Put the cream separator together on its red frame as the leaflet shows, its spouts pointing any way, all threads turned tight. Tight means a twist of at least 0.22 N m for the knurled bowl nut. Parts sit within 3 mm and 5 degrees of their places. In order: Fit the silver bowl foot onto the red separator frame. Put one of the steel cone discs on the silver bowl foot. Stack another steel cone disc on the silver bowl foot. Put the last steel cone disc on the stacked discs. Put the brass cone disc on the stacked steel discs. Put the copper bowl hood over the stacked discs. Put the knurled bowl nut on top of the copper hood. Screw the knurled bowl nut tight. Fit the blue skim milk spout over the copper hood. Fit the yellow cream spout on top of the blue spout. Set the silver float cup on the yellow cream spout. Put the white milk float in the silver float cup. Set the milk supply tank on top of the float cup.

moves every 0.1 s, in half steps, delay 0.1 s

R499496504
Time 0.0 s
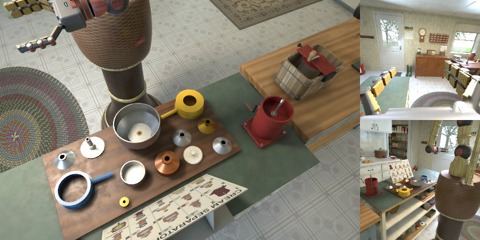C558 R388603385410507458457489590132e438502451

R505502497503498497500
R513512487506496493500
R525524473509492486500
R536536459515486479500
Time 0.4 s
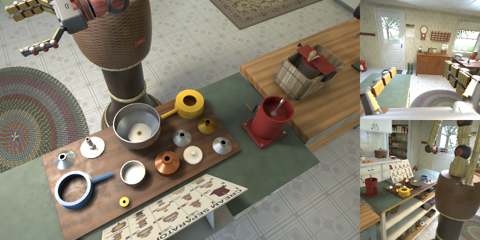C558 R392607380413516454452487587132e439501451

R542544450520484476500
R545546449520484474500
R545546447520484474500
R545544447520482474500
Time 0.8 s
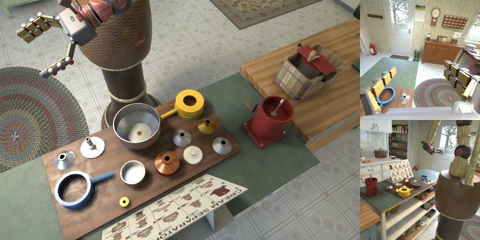C558 R402618367423539449440484578132e439500451

R545546447521482472500
R545546449521482472500
R545544449521482472500
R545544449521482472500
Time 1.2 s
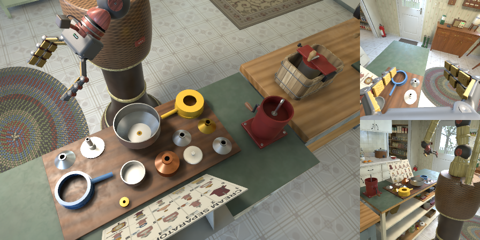C558 R411628357437558448429485569132e438501447

R545546449520482474500
R545546449520482474500
R547546449521482472500
R545544447519484472500
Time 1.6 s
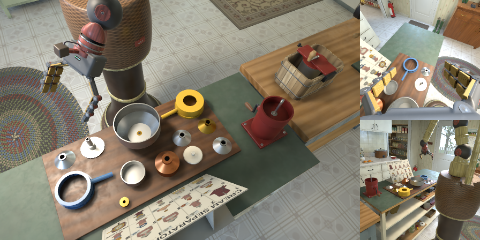C558 R423640343459578453417490556132e436503440

R544544451519484474500
R542542452520484474500
R536534459516486477500
R526524469510490484500
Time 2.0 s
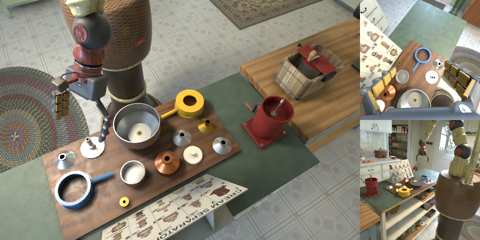C558 R431648333476589460412497547132e434509429

R515512487507494489500
hold
hold
hold
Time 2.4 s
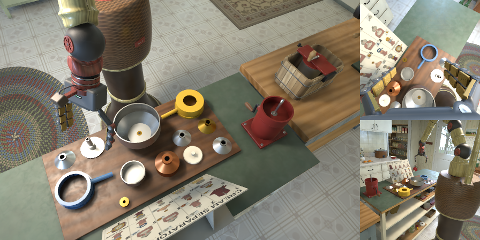C558 R433650331481591462410500544132e434510427

hold
hold
hold
R499496506
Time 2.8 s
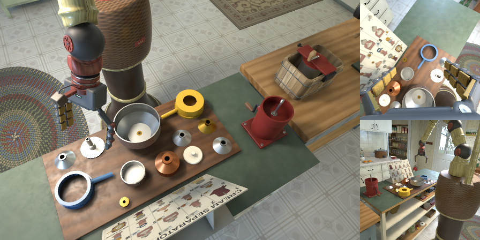C558 R433650331482591462410500544132e434510427

hold
hold
hold
hold
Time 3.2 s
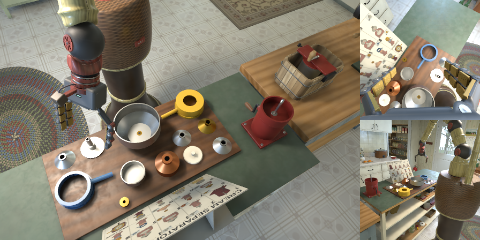C558 R433650331482591462410500544132e434510427

B501500500
R499496504 B506501500
B514503500
B522504500
B525505500
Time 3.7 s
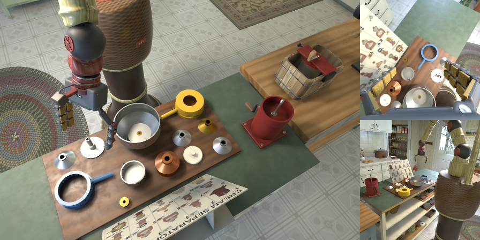C558 R435650329482591462410501544132e439510424

B523505500
B516504500
B507501500
hold
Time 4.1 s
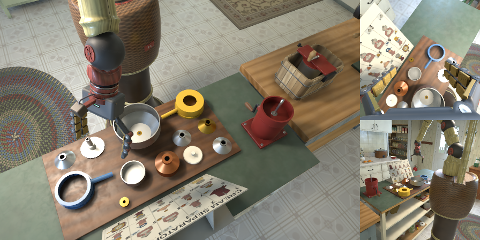C558 R445651324481591462410500544132e444510421

hold
hold
hold
hold
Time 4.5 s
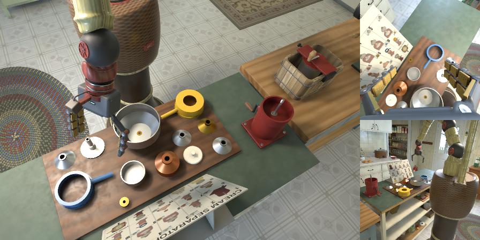C558 R442650325482591462410501544132e445510421

hold
hold
hold
hold
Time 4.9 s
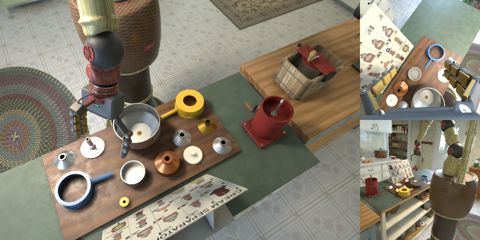C558 R444650325481591462410500544132e444510421

R488504516500502500460
R477512528500504500460
R463522543500508500460
R450530556500510500500
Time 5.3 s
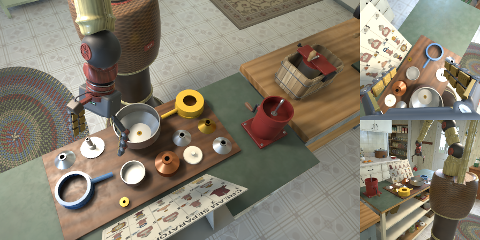C558 R440652328481591463411500546132e443510422

R442538564500512500500
R439540566502512500460
R442546562502512500460
R445550561502512500460
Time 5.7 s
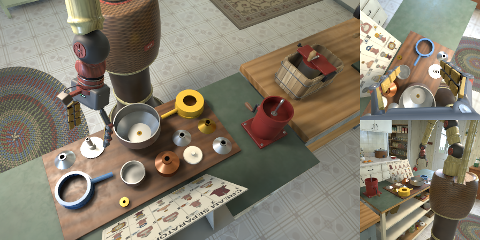C558 R427661341478591465416500554106e437512422

R449556558502512500460
R452560555500510500460
R460566546500508500460
R469566536500506500464
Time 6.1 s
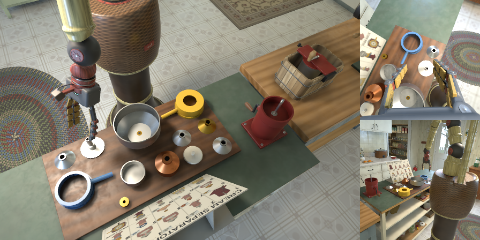C558 R415677354476592468421500561065e432520422

R482556523500504500500
R493540511
R499518504
hold
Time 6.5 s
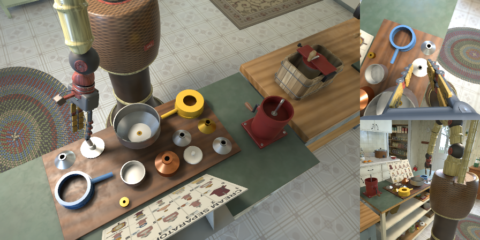C558 R413687356475592468422500562038e431529421

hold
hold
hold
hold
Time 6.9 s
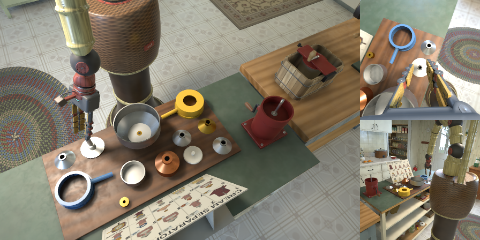C558 R413687356475592468422500562038e431529421

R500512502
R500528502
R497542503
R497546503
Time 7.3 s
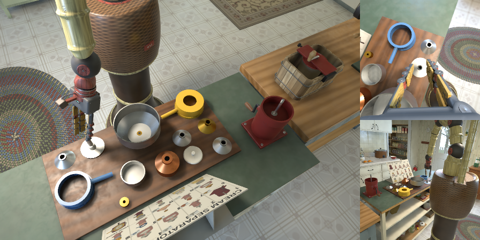C558 R413691356475592469422500562038e431534419

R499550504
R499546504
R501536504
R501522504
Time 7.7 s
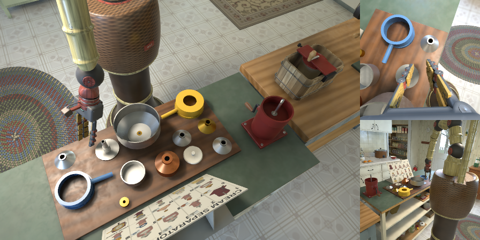C558 R413703356475592469422500562038e431544418

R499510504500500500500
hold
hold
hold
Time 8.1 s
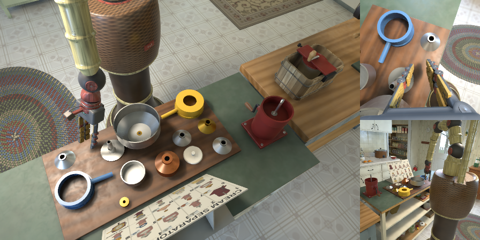C558 R413705356475592469422500562038e430545417

hold
hold
R501496502
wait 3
R499480504
R499462504
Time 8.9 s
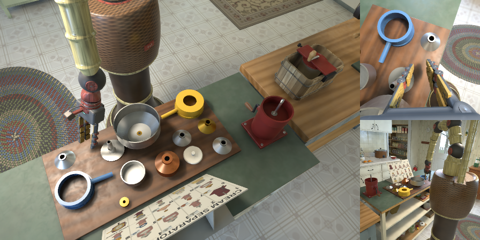C558 R413704356475592469422500562038e431544417

R500446502
R501440504
R500444502
R499460504
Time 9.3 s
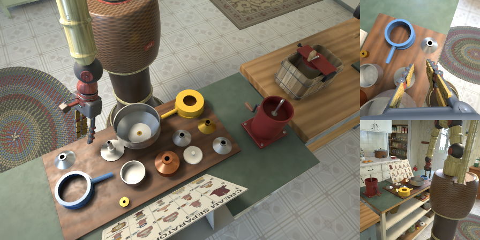C558 R413692356475592468422500562038e431534420

R499478504
hold
hold
hold
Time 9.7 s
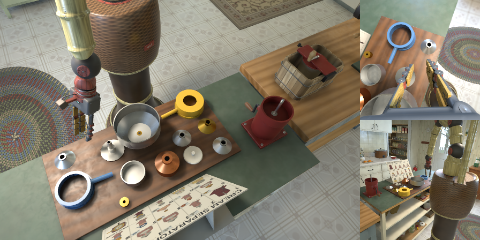C558 R413690356475592469422500562038e431531420

R520496501500500498500
R544496496503500497500
R567498493507500496500
R580500490508502494500
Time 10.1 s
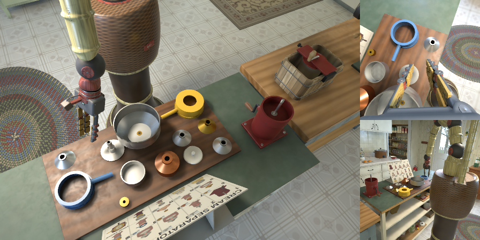C558 R422690355477593471422500562038e436530416

R570500492507502496500
R548498495505500497500
R524498502
hold
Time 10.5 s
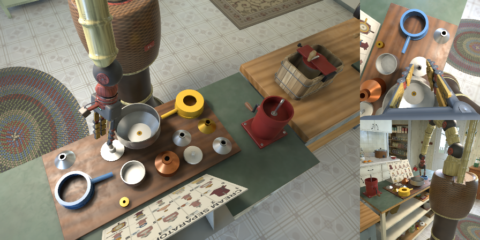C558 R433690353479595475422499563038e442529412

hold
hold
R501516502500500498500
R501534502
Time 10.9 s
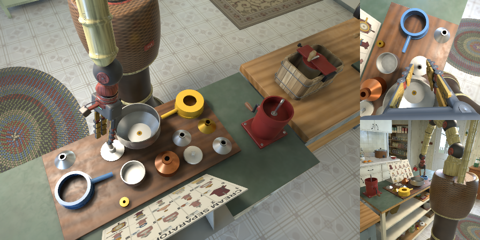C558 R433692353480595475422500563038e442530411

R501548504
R501552502
R501544504
R499530504
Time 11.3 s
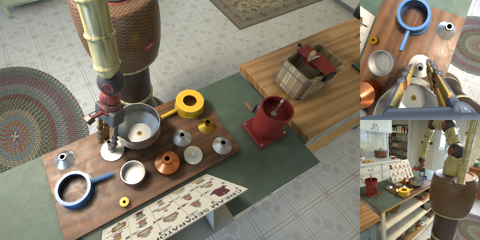C558 R433704353480595476422500563038e443540408

R499514504
hold
hold
R499496504498500500462
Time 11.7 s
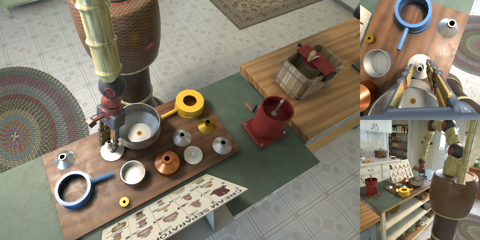C558 R433705353480595475422500563038e443542408

hold
hold
hold
hold
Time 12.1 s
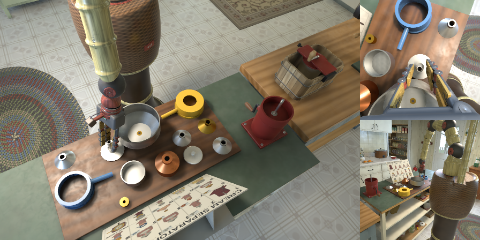C558 R433705353480595475422500563030e442543408

hold
hold
hold
hold
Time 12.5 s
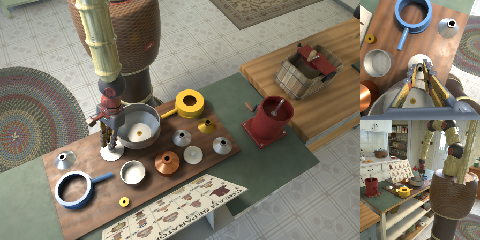C558 R433705353480595475422500563017e442543408

hold
R498494501
R489486495
R478472487
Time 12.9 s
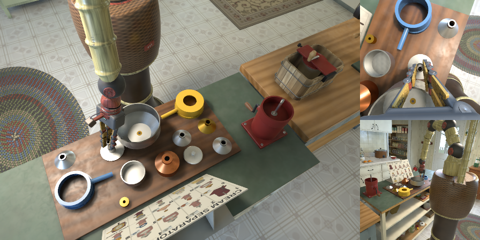C558 R432705352480595475422500563017e442542408

R477446484
R484420490
R499398498500498502500
R513390505500496502500
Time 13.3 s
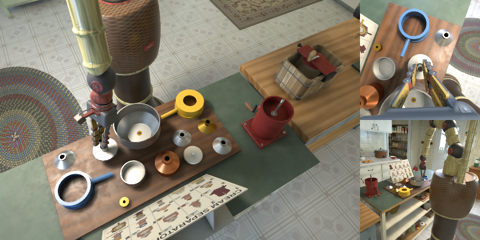C558 R429689349480595475422500562017e439529410

R529388509500494500500
R540394512502490500500
R553402512502486500500
R567412514500482500500
